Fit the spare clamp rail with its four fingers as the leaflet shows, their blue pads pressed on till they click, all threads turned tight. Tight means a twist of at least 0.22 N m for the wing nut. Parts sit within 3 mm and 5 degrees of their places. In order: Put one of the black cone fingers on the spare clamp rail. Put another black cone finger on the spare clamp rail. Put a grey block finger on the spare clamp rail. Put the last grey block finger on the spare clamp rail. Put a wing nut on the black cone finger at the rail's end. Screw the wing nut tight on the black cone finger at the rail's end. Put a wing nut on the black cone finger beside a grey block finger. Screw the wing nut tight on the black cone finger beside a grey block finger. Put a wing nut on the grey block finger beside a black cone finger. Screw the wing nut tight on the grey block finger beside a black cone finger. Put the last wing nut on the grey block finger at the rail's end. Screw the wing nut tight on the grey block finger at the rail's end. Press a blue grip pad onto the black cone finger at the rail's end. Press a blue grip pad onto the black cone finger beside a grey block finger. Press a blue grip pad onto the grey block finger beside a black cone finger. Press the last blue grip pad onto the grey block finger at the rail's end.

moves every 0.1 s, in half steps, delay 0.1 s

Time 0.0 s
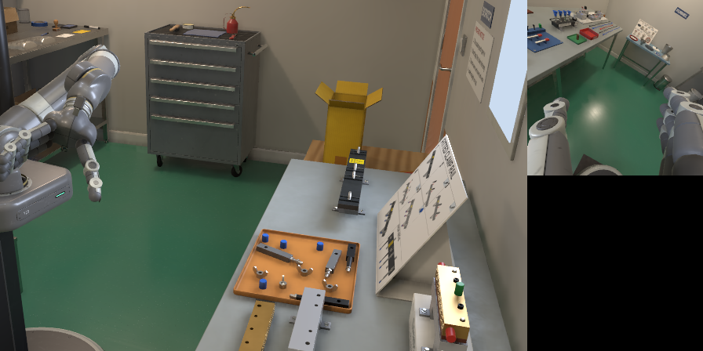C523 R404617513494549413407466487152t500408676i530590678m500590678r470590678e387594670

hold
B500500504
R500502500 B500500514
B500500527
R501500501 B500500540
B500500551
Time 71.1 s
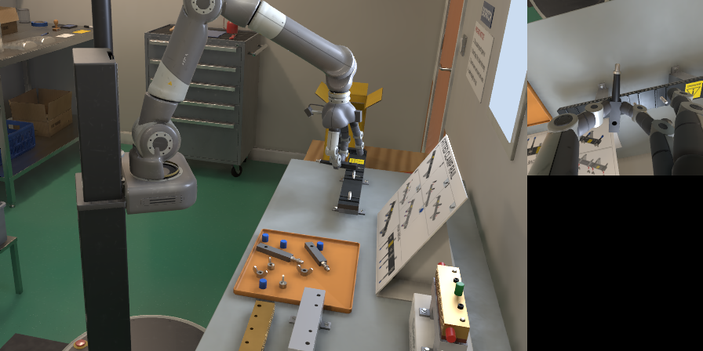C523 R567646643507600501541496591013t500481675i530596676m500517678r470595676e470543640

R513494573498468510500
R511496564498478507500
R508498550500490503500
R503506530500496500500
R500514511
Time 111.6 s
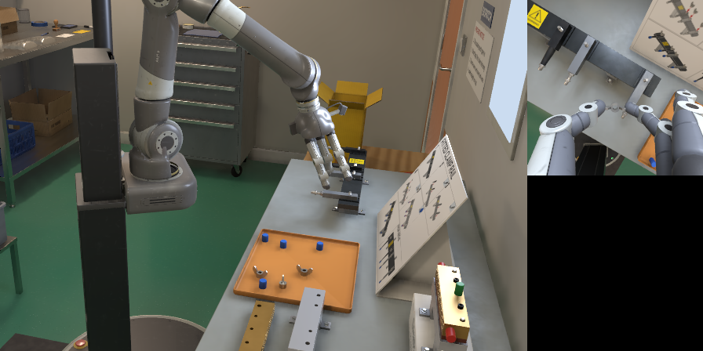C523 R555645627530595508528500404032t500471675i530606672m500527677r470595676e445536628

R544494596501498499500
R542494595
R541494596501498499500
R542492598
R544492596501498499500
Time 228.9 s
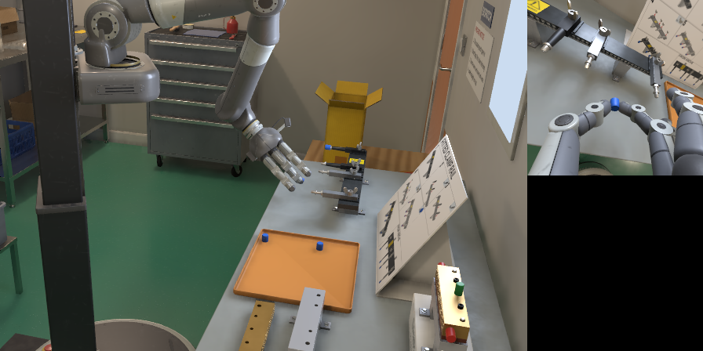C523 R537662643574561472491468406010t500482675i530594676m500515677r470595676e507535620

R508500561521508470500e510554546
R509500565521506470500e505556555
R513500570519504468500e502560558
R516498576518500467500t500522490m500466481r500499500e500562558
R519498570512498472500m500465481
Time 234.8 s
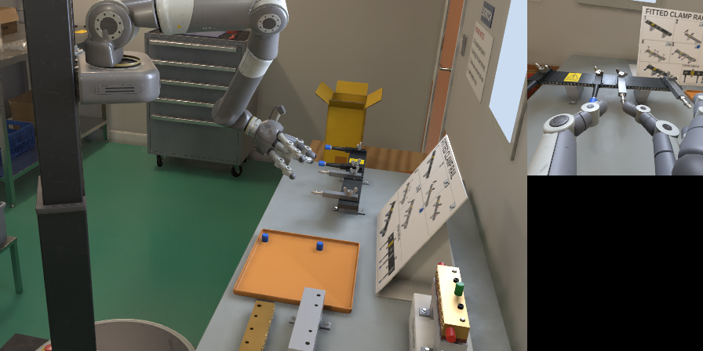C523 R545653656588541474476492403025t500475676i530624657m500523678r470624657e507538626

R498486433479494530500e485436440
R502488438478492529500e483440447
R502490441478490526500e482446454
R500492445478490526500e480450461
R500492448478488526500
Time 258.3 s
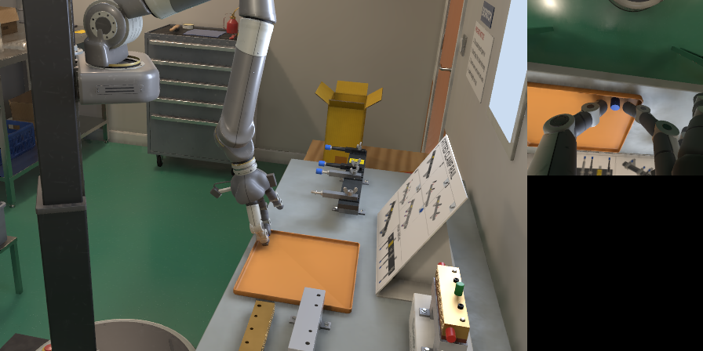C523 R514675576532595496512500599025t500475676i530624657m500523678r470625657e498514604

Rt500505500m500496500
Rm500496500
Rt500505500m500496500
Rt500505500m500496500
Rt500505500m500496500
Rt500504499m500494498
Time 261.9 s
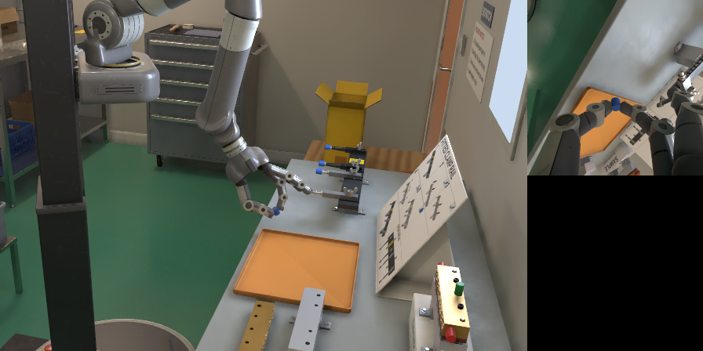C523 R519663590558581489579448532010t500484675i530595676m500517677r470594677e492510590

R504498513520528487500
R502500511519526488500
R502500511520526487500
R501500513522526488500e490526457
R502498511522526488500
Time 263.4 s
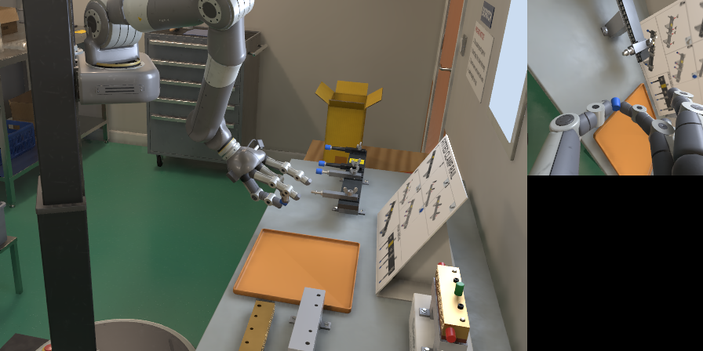C523 R524662601575565485544435438010t500484675i530595676m500517677r470594677e483536558

R502500514525522485500
R502500514526522484500
R504500513526520484500
R504500513526518484500
R505500514525518482500t500522490m500463480
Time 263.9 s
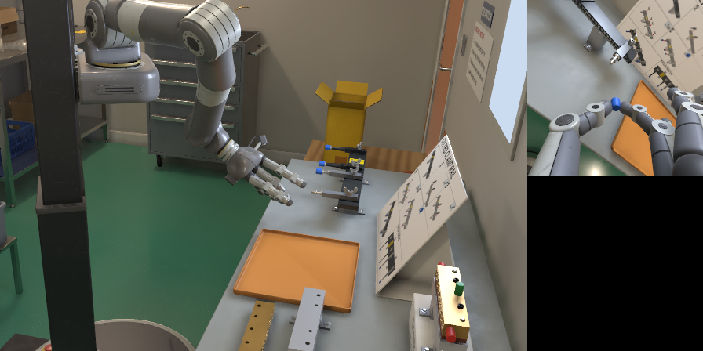C523 R525662605580558484520449416010t500484675i530595676m500517677r470594677e476551549

R505500517525520482500
R505500517527518482500
R505498517526516481500
R507500516526516481500t500520491i500499500m500466482
R509500519528516480500t500514494i500497501m500473487r500497501
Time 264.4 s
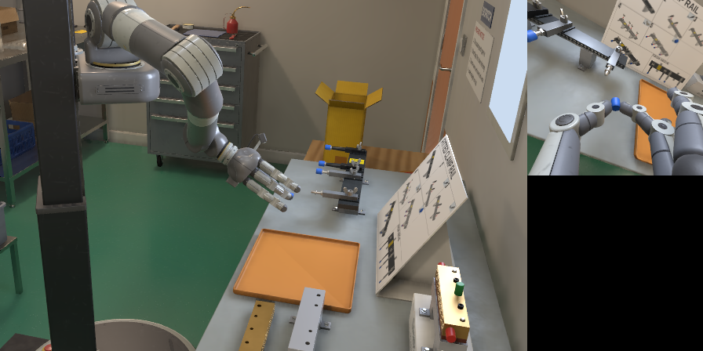C523 R527662609586548482497470405010t500483675i530595676m500516677r470594677e468569543

R509500522526514478500t500509497i500496501m500482492r500496501
R511500523525514477500i500498501m500480492r500498501
R518498525522512477500t500509497i500501500m500482493r500501500
R523498522518508478500r500502499
R525500512510504485500r500502499
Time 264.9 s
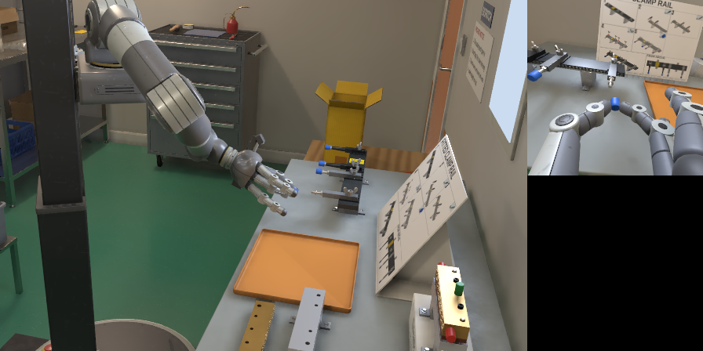C523 R532661616592535480481496402011t500482676i530593677m500516677r470593677e461589545

R524500502t500510496i500501499
R514500498501500499500
hold
hold
hold
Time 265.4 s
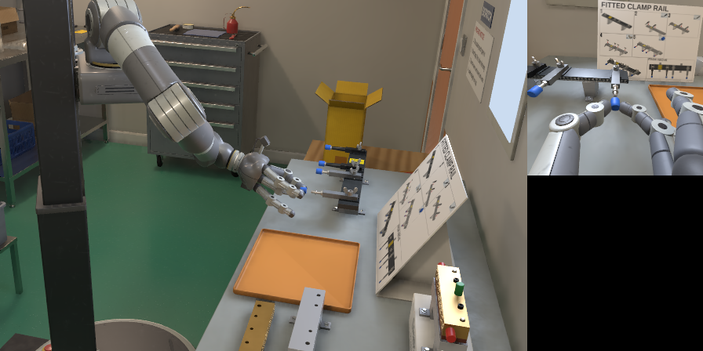C523 R536662616593531480479500402011t500482676i530594676m500516677r470594677e462589546

R500500500
hold
hold
hold
R504500499500504500500
R511502498499506501500
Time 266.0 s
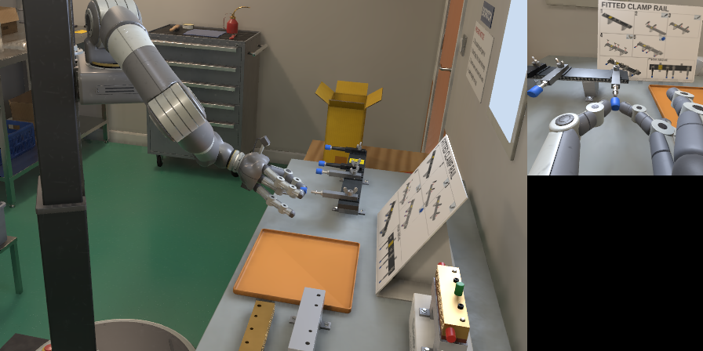C523 R537662616593531479478500402011t500482676i530594676m500516677r470594677e462590546

R513502499499504501500
R510500499500502500500
R509498497
R509500497
R511500498
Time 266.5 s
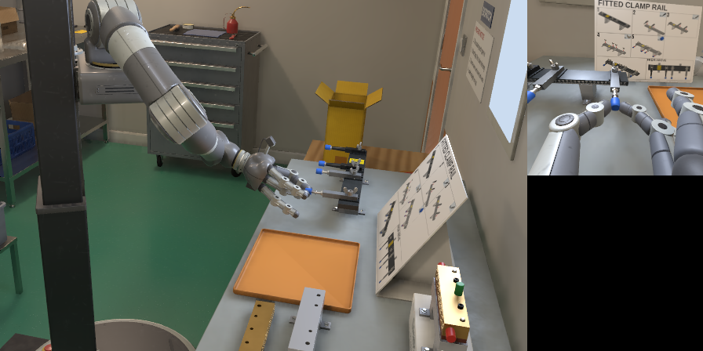C523 R541662616592532477476499403011t500482676i530594676m500516677r470594677e463591547

R513500496
R511500495
R510498496
R510500496t500512495m500479490
R511500498t500514494m500475488
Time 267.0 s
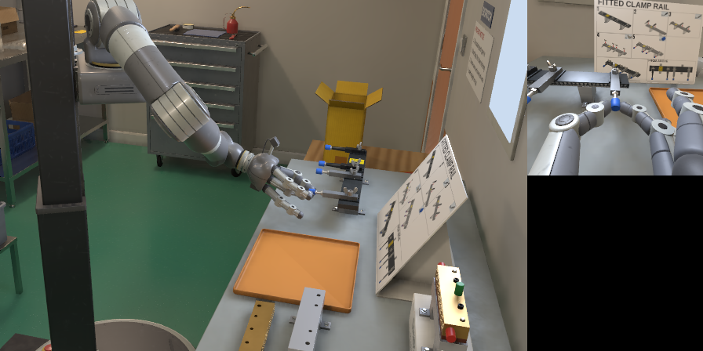C523 R543662615592532477476499403011t500483675i530594676m500516677r470594677e464590547

Rt500517493m500471486
R510498496t500518492m500468484
Rt500521491m500464481
Rt500522490m500463480
hold
R504498496
R499498499
R496500498
R492498500
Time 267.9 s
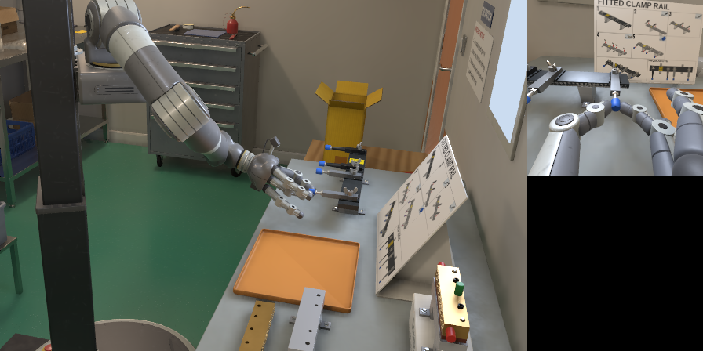C523 R543662615592532477476499403010t500483675i530594676m500516677r470594677e464590547

hold
R493500501
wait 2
R496498501t500512496m500481492
R497498500t500499500m500499500
Rt500498500m500501500
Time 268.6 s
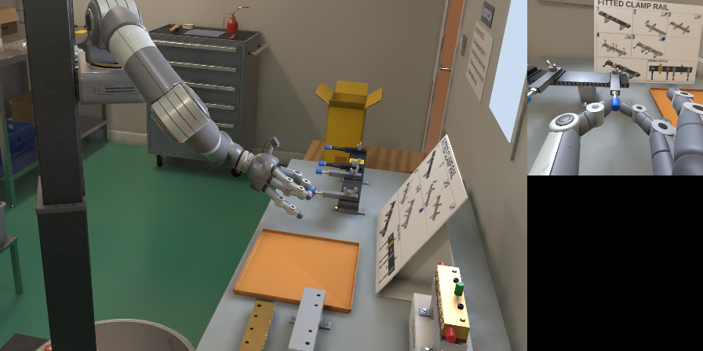C523 R542662615592532477476499403012t500482676i530594676m500517677r470594677e464590547

R494500500t500497500m500502500
R479500504t500497499m500503499
R460498510t500500499i500502499m500499499r500502499
R453494511t500492500i500511494m500508500r500512494
R453490508t500489501i500517491m500510501r500517491
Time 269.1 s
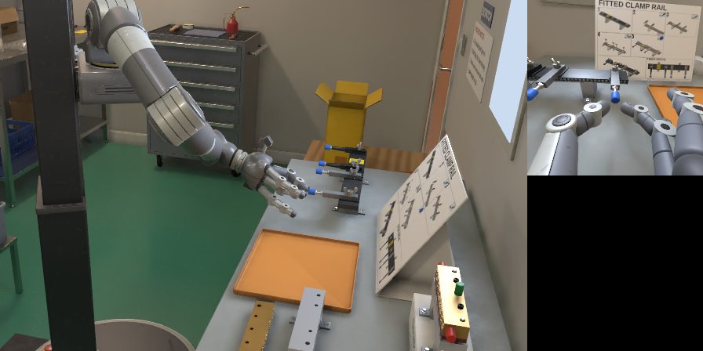C523 R535661617592532477476500403019t500478675i530597675m500520677r470597675e460593546

R453482508i500522487m500510501r500517490
R447472511t500493500i500517489r500516489e476510492
R446460512i500512491r500514490e475508491
R447456511t500498500i500507494r500510492e472510491
R460464507
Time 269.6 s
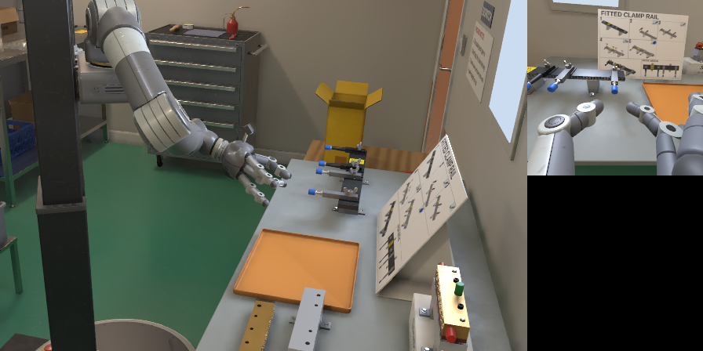C523 R521653620592532477476500403039t500468676i530622659m500530678r470622659e453595543

R473476506i500503498m500501500r500503498
R486488502
hold
hold
Rr500501499
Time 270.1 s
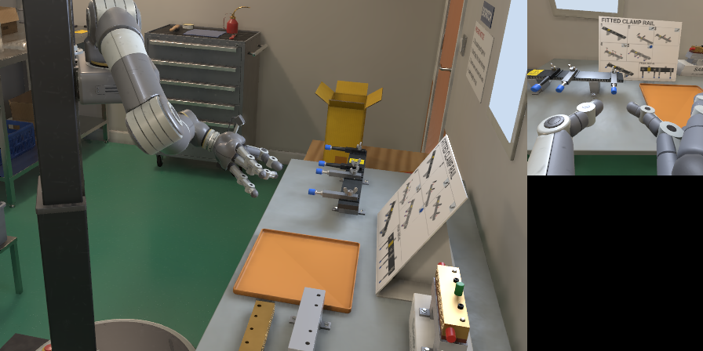C523 R518649621592532477476499403040t500467676i530625657m500530678r470623658e451596542

hold
Rr500502498
hold
hold
hold
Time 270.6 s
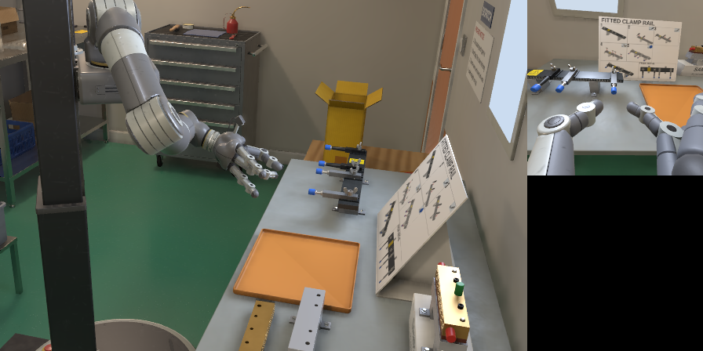C523 R518649621592532477476499403040t500467676i530625657m500530678r470623659e451597543

hold
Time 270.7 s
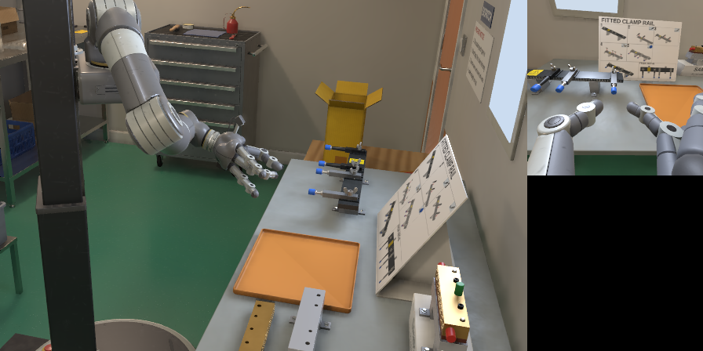C523 R518649621592532477476499403040t500467676i530625657m500530678r470623659e451597543

Rr500503497
done
